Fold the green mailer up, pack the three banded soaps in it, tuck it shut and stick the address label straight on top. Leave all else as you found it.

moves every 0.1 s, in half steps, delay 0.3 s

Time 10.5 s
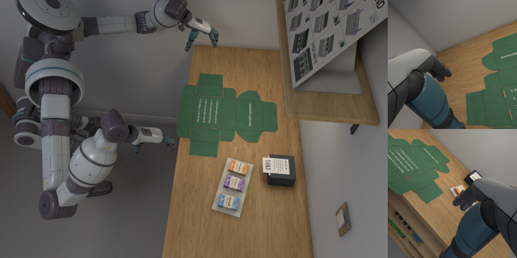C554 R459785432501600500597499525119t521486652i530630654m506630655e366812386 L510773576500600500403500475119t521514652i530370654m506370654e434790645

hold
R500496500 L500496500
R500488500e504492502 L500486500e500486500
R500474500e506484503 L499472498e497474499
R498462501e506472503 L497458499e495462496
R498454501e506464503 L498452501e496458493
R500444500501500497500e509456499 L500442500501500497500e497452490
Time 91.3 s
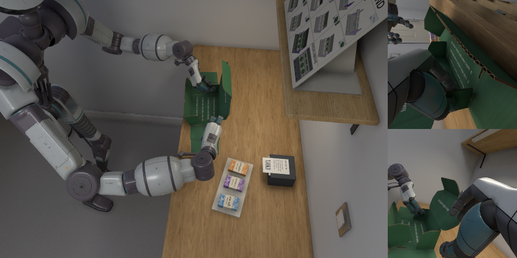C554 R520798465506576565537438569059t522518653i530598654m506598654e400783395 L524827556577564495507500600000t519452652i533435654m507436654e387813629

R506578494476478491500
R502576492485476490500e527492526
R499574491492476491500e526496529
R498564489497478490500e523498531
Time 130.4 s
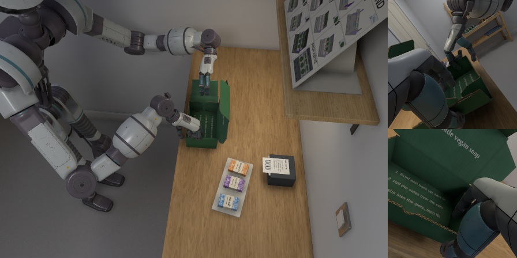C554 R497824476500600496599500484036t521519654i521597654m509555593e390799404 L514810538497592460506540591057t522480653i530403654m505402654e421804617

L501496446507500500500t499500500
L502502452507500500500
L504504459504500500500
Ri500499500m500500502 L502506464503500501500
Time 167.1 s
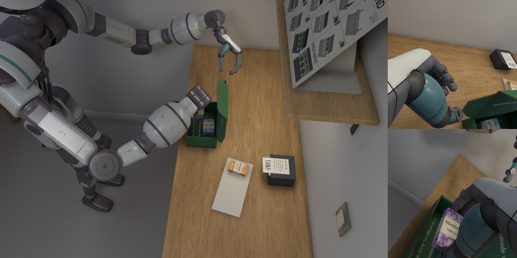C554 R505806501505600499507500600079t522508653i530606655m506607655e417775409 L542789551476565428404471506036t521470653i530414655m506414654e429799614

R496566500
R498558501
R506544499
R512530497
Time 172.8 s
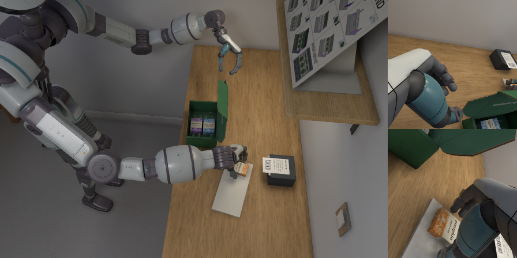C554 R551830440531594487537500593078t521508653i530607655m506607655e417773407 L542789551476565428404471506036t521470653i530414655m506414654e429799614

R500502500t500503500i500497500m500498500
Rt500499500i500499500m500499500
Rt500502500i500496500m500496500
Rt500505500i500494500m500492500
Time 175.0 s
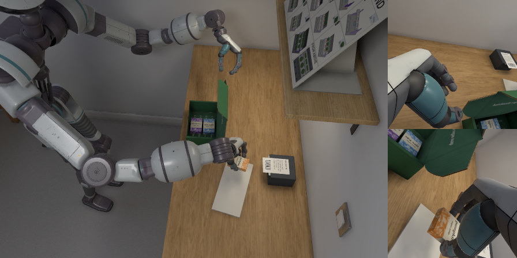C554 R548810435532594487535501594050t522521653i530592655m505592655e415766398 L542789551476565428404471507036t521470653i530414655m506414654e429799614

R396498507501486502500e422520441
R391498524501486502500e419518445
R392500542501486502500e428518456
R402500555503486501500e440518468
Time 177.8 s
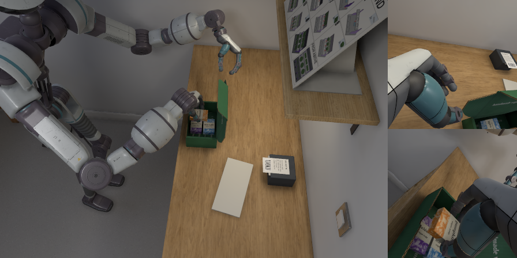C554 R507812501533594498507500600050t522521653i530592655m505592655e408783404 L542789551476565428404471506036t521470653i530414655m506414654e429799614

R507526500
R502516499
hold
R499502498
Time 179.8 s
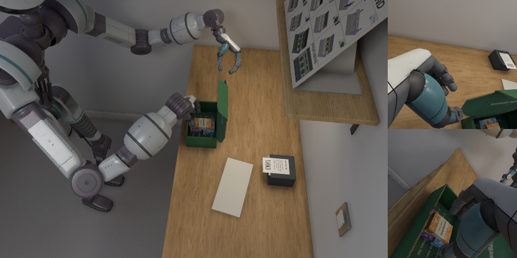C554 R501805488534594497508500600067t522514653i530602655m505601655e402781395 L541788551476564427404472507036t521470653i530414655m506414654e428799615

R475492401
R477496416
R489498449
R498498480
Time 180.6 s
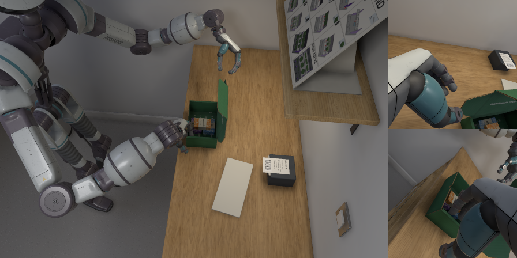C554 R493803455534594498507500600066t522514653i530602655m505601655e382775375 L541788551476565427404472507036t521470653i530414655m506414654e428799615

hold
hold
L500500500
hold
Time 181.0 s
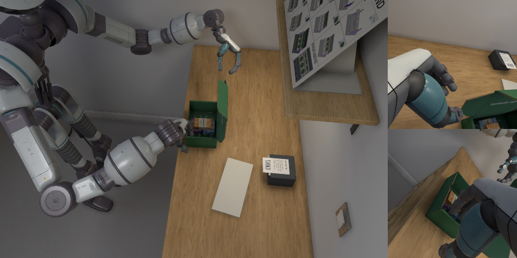C554 R493803456534594498507500600066t522514653i530602655m505601655e382775375 L541788551476565427404472507036t521470653i530414655m506414654e429799615

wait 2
R510494490505512509500t500504500i500497500m500496500
R519486482512524516500t500507500i500493500m500492500 L500498500500502500500
R525482476517530520500t500510500i500490500m500489500
R525486476517530520500t500511500i500489500m500489500 L503500501
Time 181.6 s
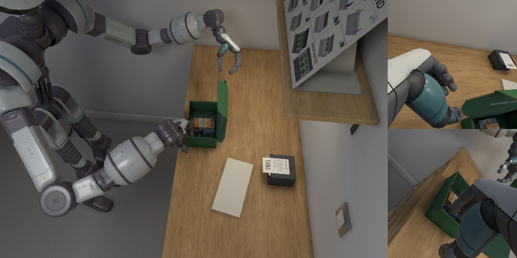C554 R493803455533594498508500600066t522515653i530602655m505601655e383775375 L541788551476565427404472507036t521470653i530414655m506414654e428799615

R525484476517530520500t500509500i500494500m500494500
R524482477515530521500t499502500i500495500m500496500
R524484477515530521500t499503500
R525484476517530520500t500502499i500495499m500497499
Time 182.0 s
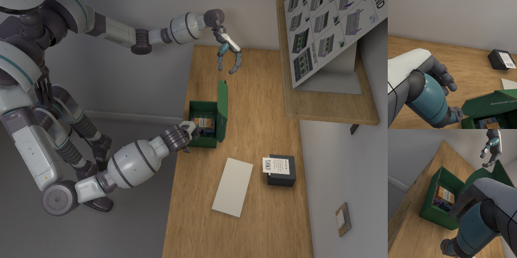C554 R498800451519598503529491595043t522526653i530590655m506589655e385774376 L541788551476565428404472507036t521470653i530414655m506414654e429799615

R527484475516530519500t500501500i500499500m500500499
R524484474516530519500t500501500
R524486474516530519500i500501500m500501500
R524486474517530520500
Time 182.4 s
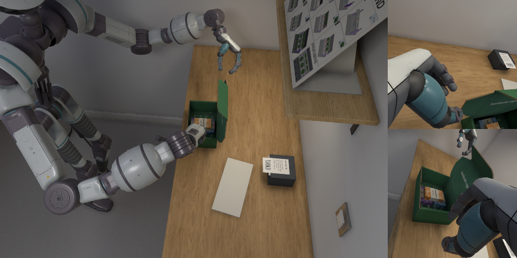C554 R502796446505599512551487585035t521530653i530585655m506586655e387773377 L541787551476565428404472507036t521470653i530414655m506414654e429799615

R526488480515530521500
R530490487514530520500
R534494494514530520500
R536494498516530519500e518494508
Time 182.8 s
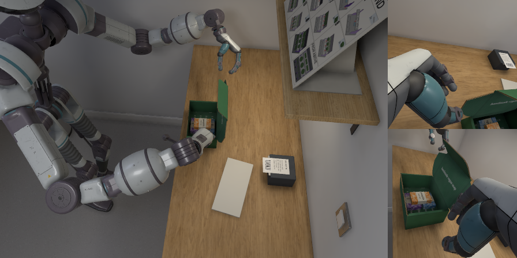C554 R506793442495597522567486573036t521530653i530586655m506587654e389772378 L541787551476565428404472507036t521470653i530414655m506414654e429799615

R536496498516530519500
R534496499517530520500
R533498501517530520500
R535496500514530520500
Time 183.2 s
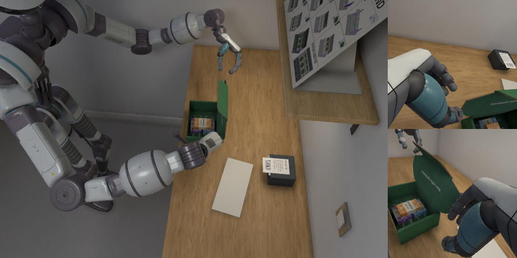C554 R513792441487593535583491555036t521530653i530586655m506587654e393771380 L541787551476565428404472507036t521470653i530414655m506414654e429799615

R535498500514532520500
R535496500516532519500
R532500500516530519500
R534498499516530519500
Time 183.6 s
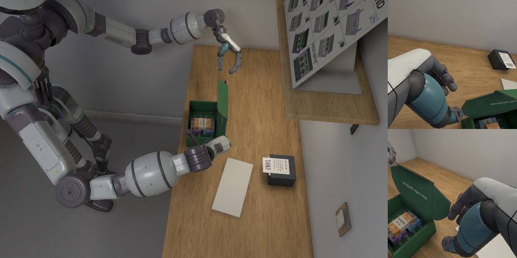C554 R521790441482584550595501533036t521530653i530586655m506587654e397771382 L541787551476565428404472507036t521470653i530414655m506414654e429799615

R534498499515530521500
R532498500515530521500
R531496501514528520500
R528498500514526515500
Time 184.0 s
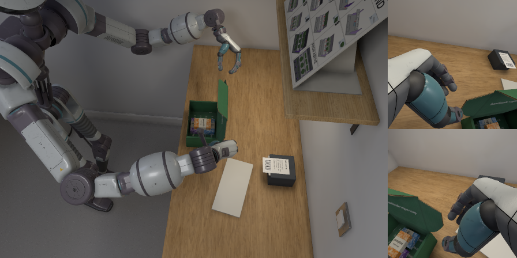C554 R528790442483575564598513512036t521530653i530586655m506587654e400771385 L541787551476565428404472507036t521470653i530414655m506414654e429799615

R519498501509518511500
R509500499504510507500
R503498501501504502500
R500500500
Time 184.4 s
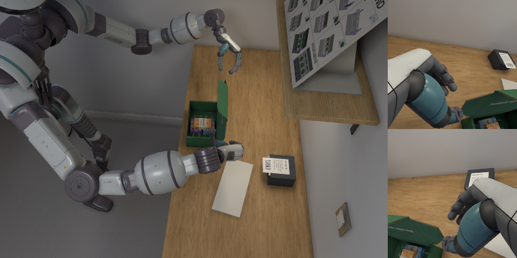C554 R534789443486565574596526495036t521530653i530586655m506587654e404770388 L541787551476565428404472507036t521470653i530414655m506414654e429799615

hold
hold
R500510521 L495510480
R499522542e500510507 L490522459
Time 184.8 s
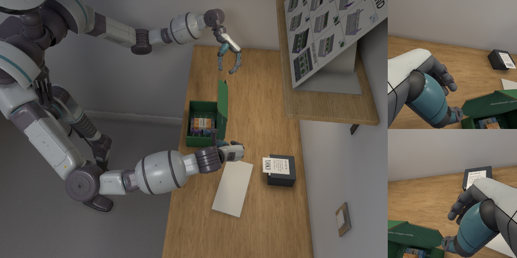C554 R535789443487564575596528493036t521530653i530586655m506587654e404770388 L541787551476565428404472507036t521470653i530414655m506414654e429799615

R496530553 L489530449500498500500
R496524549 L491524452500498500500
R498520545 L490522455
R499520538 L491520464
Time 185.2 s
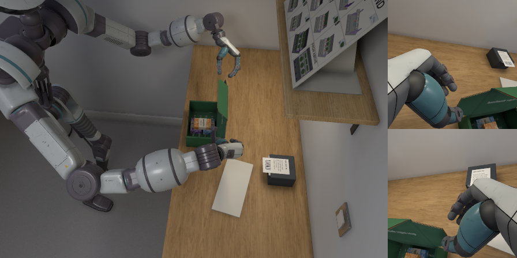C554 R534792448487564575596528493036t521530653i530586655m506587654e404771389 L540790546476565428404472507036t521470653i530414655m506414654e428801613

R499512522 L494512478
R498504508
hold
hold
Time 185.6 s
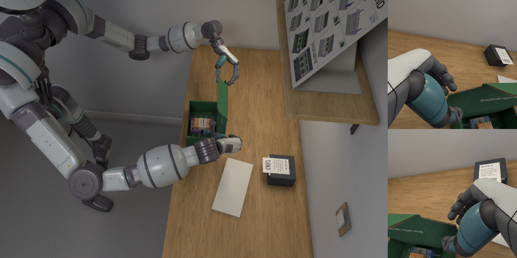C554 R534796457487565575596528493036t521530653i530586655m506587654e404774392 L538795537476565428404472507036t521470653i530414655m506414654e427804609

hold
hold
L503500501
hold
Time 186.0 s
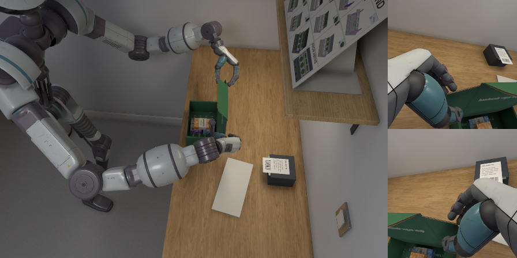C554 R534796457487565575596528493036t521530653i530586655m506587654e404775392 L538795537476565427404472507036t521470653i530414655m506414654e426805609

hold
L500502500
hold
hold
Rt500504500i500497500m500497500 Lt500495500i500504500m500503500
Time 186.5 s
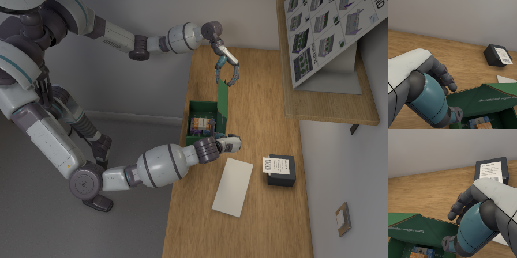C554 R534796457487565575596528493036t521530653i530586655m506587654e404775392 L538795537476565427404472507036t521470653i530414655m506414654e427804608

Rt500505500i500495500m500495500 Lt500494500i500506500m500505500
Rt500505500i500495500 Lt500494500i500506500m500505500
Rt500504500i500495500m500495500 Lt500495500i500506500m500505500
Rt500504500i500495500m500495500 Lt500496500i500506500m500505500
Rt500504500i500495500m500495500 Lt500496500i500506500m500505500
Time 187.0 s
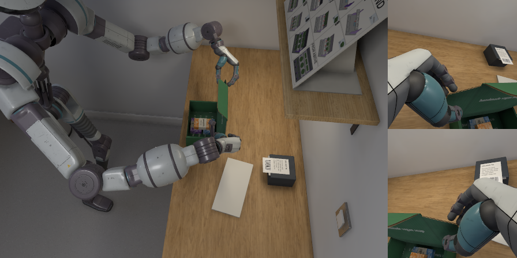C554 R534796457487565575596528493030t521533653i530583655m506584654e404775392 L538795537476565427404472507029t521467653i530417655m506416654e427804608

Rt500504500i500495500m500495500 Lt500496500i500506500m500505500
Rt500504500i500495500m500495500 Lt500496500i500506500m500505500
Rt500504500i500495500m500495500 Lt500495500i500507500m500505500
Rt500504500i500495500m500495500 Lt500495500i500507500m500505500
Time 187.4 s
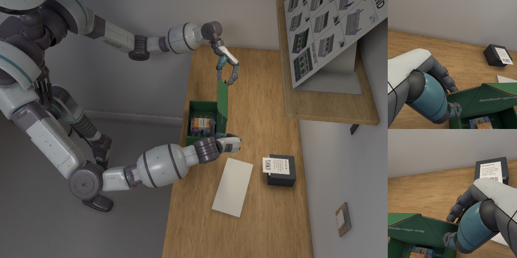C554 R534796457487565575596528493019t522538653i530577655m506578654e404775392 L538795537476565427404472507017t522461653i530425655m506423654e427804608

Rt500504500i500494500m500495500 Lt500495500i500506499m500505500
Rt499502500i500494500m500495500 Lt499495500i500502499m500505500
Rt499499500i500495500m500495500 Lt499500500m500505500
Rt500503499i500498499m500500499 Lt500492497i500508497m500502498
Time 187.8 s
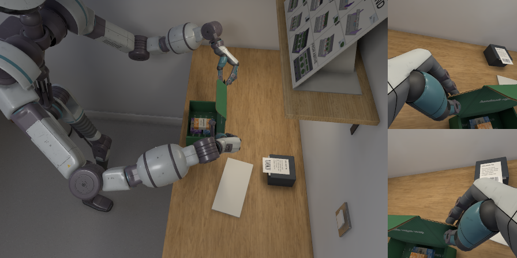C554 R534796457487565575596528493010t522542653i530572655m506572654e404775392 L538795537476565427404472507006t522456653i530431655m506428655e427804608

Rt501512496i500494497m500498498 Lt502483494i500514495m500503497
Rt502520493i499490495m501496497 Lt503476490i499518493m500505496
Rt502522492i499487494m501494497 Lt503477491
Lm501506497
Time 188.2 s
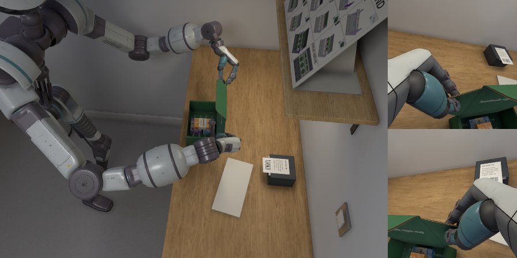C554 R534796457487565575596528493002t521543653i530565655m506567654e404775392 L538795537476565427404472507000t521454654i530434655m506433655e427804608

R497500499500504500500m500493497 L497498502502496499500
R494498501498512501500 L491498501504488500500
R483498503494522501500 L483496498507478500500
R476496507491530501500 L475494496509470499500
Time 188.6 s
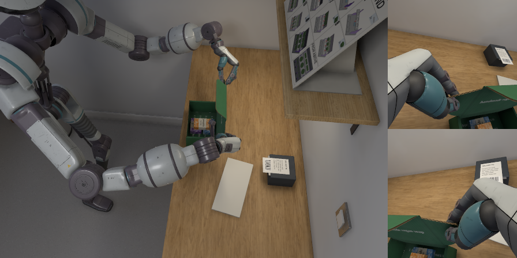C554 R534796457487565575596528493000t521547652i529564654m506567653e404775392 L538795537476564427404472507000t521452653i529435655m505433654e426805608

R471494510489536502500 L470492492511464498500
R470494515489538502500 L468492489511462498500
R470492520488538500500 L468492484511462498500
R472492528489536502500 L469492479511462498500
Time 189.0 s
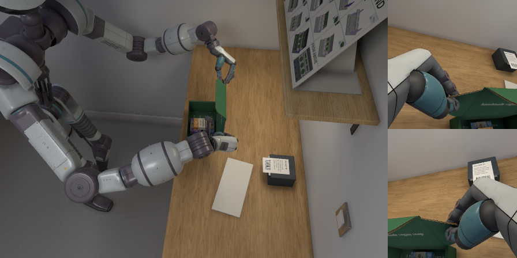C554 R532796457495567574594528481000t521547652i529564654m506567654e399776388 L537795537484567427404472495000t521452653i529435655m506433654e422807609

R473492534489536502500 L468492472512464500500
R475492540489536502500e511510519 L468494465512464500500
R477494541489534502500i500485493 L473494465512468500500
R483496538491528501500t502519493i500485494m501496498 L478496466509474499500m500503499
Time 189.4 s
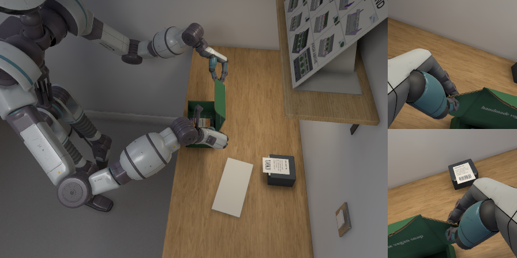C554 R527794459517573566584525451000t521548652i529565654m506567654e394778385 L531793536508573432411475463000t520452653i529435655m506433654e416812608

R490498531494518501500 L485498474504484500500
R496500521t500520493m500499499
hold
Lm499500500
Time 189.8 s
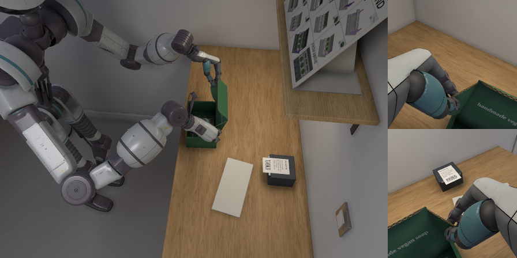C554 R523793464532577555568521430000t523547652i530567654m506563652e396781389 L526792531523578442422479441000t522452653i529433655m507436652e416815600

hold
R497500511t499510497i500491497 L497498490501502502500t501488496i501510496m500499500
R495496515499496503500t500499500i500499500m501500500 L492496486502500503500t500501500i500501500m501500500
R492494518499498505500i500501500m500501500 L488496484500498504500i499500500m501500500
R490492519499498505500 L486494485500498504500i499500500m500499500
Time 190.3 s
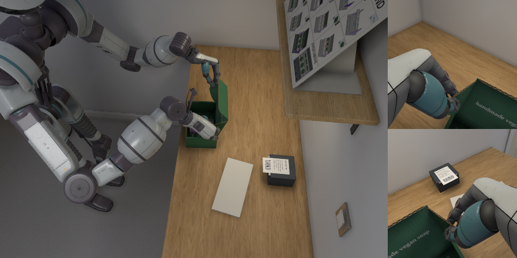C554 R522792466534578552565520427000t524547653i530568655m506563652e397781391 L525792530526578443425479438000t523453653i529432656m506436652e416815599

R490492519500498504500t499500499i500499499m500502500 L486496487502496503500t499500499i500501499
R491492521499498503500i500499499m500502500 L485496486502496503500i500501499m500498500
R493494525499500503500t499496500i500502499m500506501 L485496483t499504499i500498498m500495500
R493496527t498492500i500506498m500511502 L488496479501498502500t499508500i501493498m500490501
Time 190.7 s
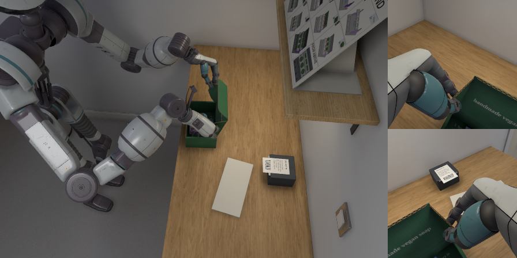C554 R521792468532579551564521427003t524545653i530572656m506564652e399781392 L523791528525579444427478436003t523455654i528428657m507436652e418815596

R496496533t498487500i500509498m500514502e515498514 L490498476t498512500i502490497m500487502
R499498538500500500500i500508498m500512502e517498518 L491498473500498500500t499511500i502489498m500487502
R505500541t499496500i500505499 L494498469t499504500i502493498
R507504540i500500499m500504500 L497500463i502497499
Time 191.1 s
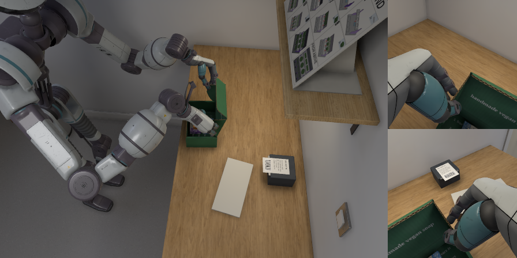C554 R519790472531580551564522426013t523540653i530578655m506570653e401781394 L520790525526580446429478433012t523459653i528423655m506430652e418815593

R506502526501496502500t500502500i500497499 L502502460i502502499
R500502504503490501500i501496500 L504504463t500499500i501505500
R496500477505482501500i501495500 L502504480498506501500i500506500
R493502453509472499500 L500500507497512502500i500506501
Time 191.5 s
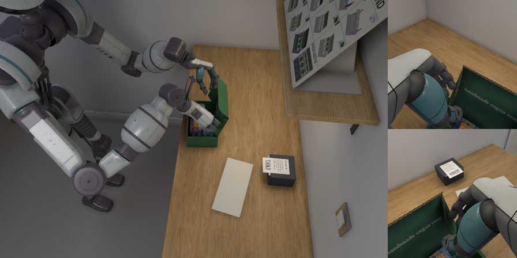C554 R519790479532580551563522426033t522532653i529589654m506582654e404781398 L519790519527580447430478432034t521468653i530410653m506418654e420816589

R497498439513464499500i500497500 L499498533494522501500
R503502441513462499500i500498501 L501498553489532502500i499503501
R508500447512462497500e468480454 L505500560487536501500
R515500454513462495500i500500501 L512500560486538499500
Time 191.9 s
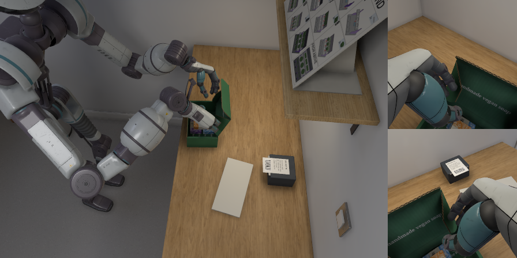C554 R519790476525579557571524434030t522533653i530584653m506583654e401780394 L519790515524580445427477435031t521467653i531415653m506417655e420816587

R520498458512462493500 L516502551487538498500
R523498459511462491500 L521500544488538495500i500499500
R524498461511462491500 L523500535490538494500
R526502464513464490500 L525502534489538493500
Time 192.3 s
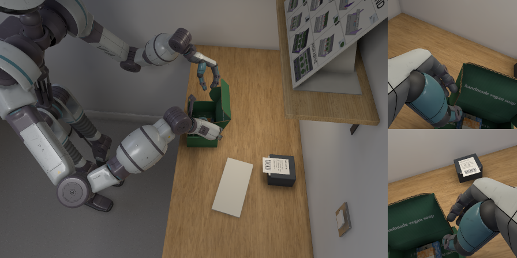C554 R519790466509573568587528459029t522533653i530582655m506583654e394777384 L520790526509575435414472457029t521467653i530418654m506417655e416815600

R534504475512466488500 L528500532487536494500
R549508485511468487500 L532502532487536494500
R553508495508472486500 L540504521488534491500
R545508502505480488500 L552510507489530485500
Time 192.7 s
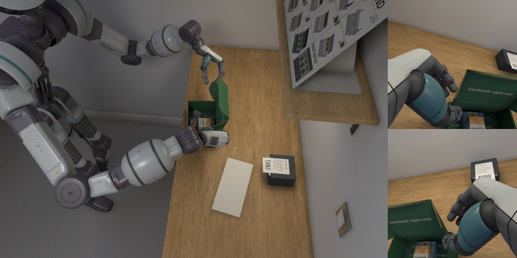C554 R523790458494567574596524486029t522533653i530583655m506583654e395775384 L523789533493570429405474484030t521467653i530417654m506417655e415812608

R527506503503490494500 L551510496490524487500
R510500501502496496500 L535506493494516490500
R501498497 L519502496
L505502497499502498500
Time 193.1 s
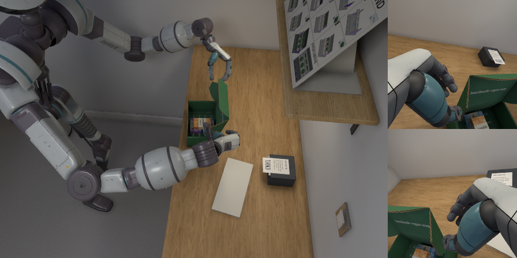C554 R532791457484563576598516507029t522533653i530583655m506583654e404775392 L531790538479565426402480510030t521467653i530417654m506417655e420808610

hold
hold
hold
hold
